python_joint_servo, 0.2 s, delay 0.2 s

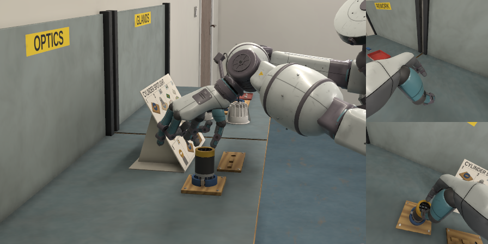R joints 132 7 -86 110 59 -95 105, 623 254 144, 0 15 -99, 100 -2 0, 17, tips 21 32 153, 23 84 154, 9 54 93. L joints 147 99 -92 128 62 -75 98, 624 533 225, 46 -29 -84, -54 -84 0, 42, tips 21 -15 153, 21 -100 155, 9 -54 93. Torso joints 279. Base. Camera 149 1928 600, 30 -93 -22, -95 -31 1
right.servo_j([2.299, 0.122, -1.494, 1.922, 1.034, -1.650, 1.832])
right.gripper.move(0.017)
right.move_thumb(0.021, 0.032, 0.153)
right.move_index(0.023, 0.084, 0.154)
right.move_middle(0.009, 0.054, 0.093)
left.servo_j([2.563, 1.730, -1.610, 2.230, 1.079, -1.311, 1.705])
left.gripper.move(0.042)
left.move_thumb(0.021, -0.015, 0.153)
left.move_index(0.021, -0.100, 0.155)
left.move_middle(0.009, -0.054, 0.093)
torso.move(0.279)
base.move(0.000, 0.000, 0.000)

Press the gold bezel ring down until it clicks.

right.servo_j([2.288, 0.115, -1.520, 1.920, 1.016, -1.642, 1.838])
right.move_index(0.022, 0.085, 0.154)
right.move_middle(0.009, 0.054, 0.092)
left.servo_j([2.564, 1.729, -1.610, 2.226, 1.081, -1.310, 1.703])
torso.move(0.278)
